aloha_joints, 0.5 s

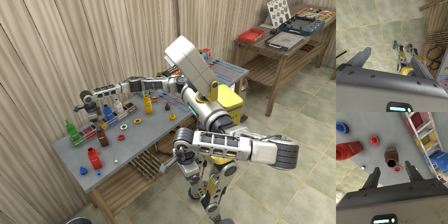R joints 83 39 -71 51 76 -99 16, 576 -361 179, 0 0 -100, -9 -100 0, 68. L joints 3 122 22 119 130 -94 35, 302 316 360, 0 0 -100, 0 -100 0, 110. Torso joints 478. Base. Camera 487 751 1095, -24 -72 -65, -92 39 -9
[0.050, 2.132, 0.383, 2.069, 2.267, -1.636, 0.619, 1.00, 1.455, 0.679, -1.234, 0.898, 1.335, -1.722, 0.273, 0.62, 0.478, 0.000, 0.000, 0.000]

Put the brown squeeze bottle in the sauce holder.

[0.050, 2.132, 0.383, 2.069, 2.268, -1.636, 0.619, 1.00, 1.374, 0.665, -1.233, 0.872, 1.310, -1.634, 0.283, 0.62, 0.478, 0.000, 0.000, 0.000]
